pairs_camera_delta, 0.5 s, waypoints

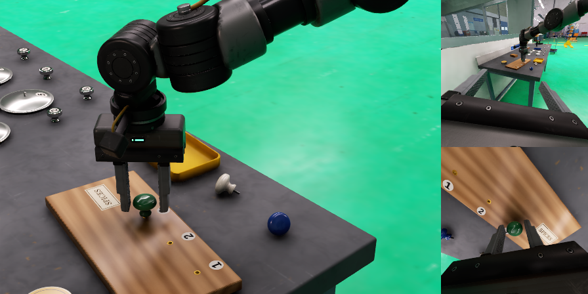R -101 72 984, 0 87 49, -100 -1 3, 41. L 452 85 621, -92 -12 37, 39 -20 90, 110. Camera 586, 0 -87 -49

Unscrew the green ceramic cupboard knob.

R: position x=+0 y=+0 z=+0 rotation rx=+0.1 ry=+24.2 rz=+13.5 grip=-15 | L: position x=+0 y=+0 z=+0
